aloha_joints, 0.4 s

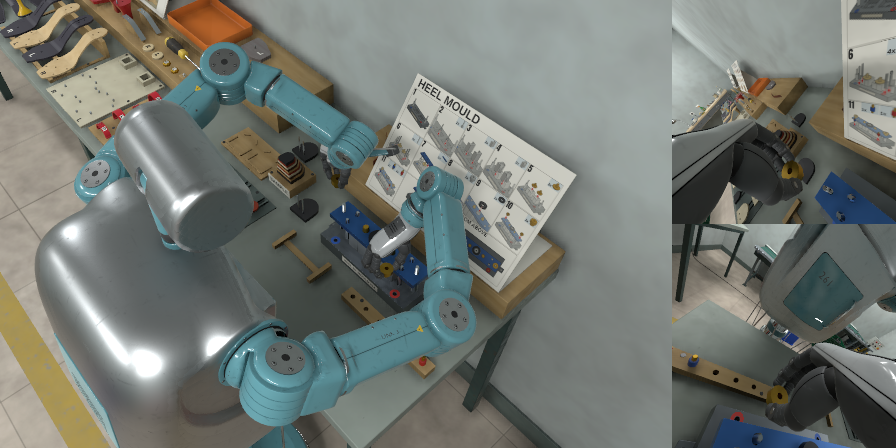R joints 78 16 -67 71 102 -109 -102, 452 -86 132, 0 0 -100, -94 35 0, 22, tips 16 27 124, 24 64 125, 6 64 125. L joints 115 13 -110 92 88 -106 149, 503 130 201, 0 0 -100, -25 -97 0, 21, tips 16 -28 124, 24 -65 125, 6 -64 125. Torso joints 291. Base. Camera -103 -566 1176, 41 48 -78, 75 -66 -1
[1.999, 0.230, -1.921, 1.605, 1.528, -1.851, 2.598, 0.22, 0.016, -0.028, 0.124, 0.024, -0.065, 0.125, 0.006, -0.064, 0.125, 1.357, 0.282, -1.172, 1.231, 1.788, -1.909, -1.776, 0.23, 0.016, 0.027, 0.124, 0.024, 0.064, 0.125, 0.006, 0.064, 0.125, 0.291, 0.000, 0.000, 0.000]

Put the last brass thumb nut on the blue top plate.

[1.924, 0.127, -1.995, 1.449, 1.569, -1.793, 2.703, 0.07, 0.018, -0.042, 0.121, 0.023, -0.056, 0.123, 0.006, -0.060, 0.124, 1.701, 0.110, -1.678, 0.796, 2.026, -2.020, -2.476, 0.07, 0.017, 0.041, 0.121, 0.023, 0.057, 0.123, 0.006, 0.059, 0.123, 0.290, 0.000, 0.000, 0.000]
